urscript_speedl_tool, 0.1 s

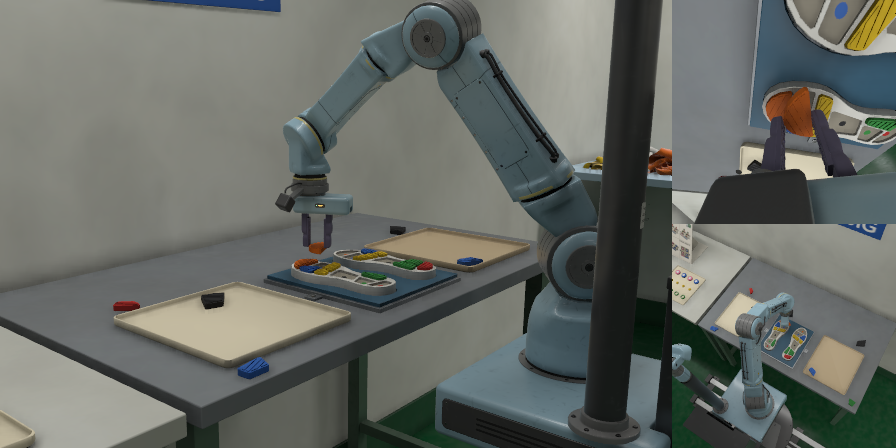R -48 305 1330, 0 100 0, 97 0 -23, 28. Base. Camera 382, 0 20 98, 100 0 0

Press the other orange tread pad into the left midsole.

speedl(in_tool([0.252, 0.030, 0.007, -0.05, -0.01, 1.19]), a=5)
rq_move(192)
set_base([0.000, 0.000, 0.00])
